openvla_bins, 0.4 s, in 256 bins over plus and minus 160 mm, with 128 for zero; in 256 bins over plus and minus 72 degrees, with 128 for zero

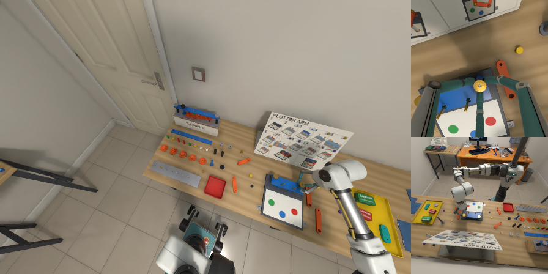R 549 273 782, 0 49 87, 39 80 -45, 24, tips 0 -18 200, 17 9 200, -15 10 199. Base. Camera 1679, -1 -50 -87

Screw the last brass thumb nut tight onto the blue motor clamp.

128 127 126 127 98 76 46 128 123 128 132 130 128 124 130 128 128 128 128
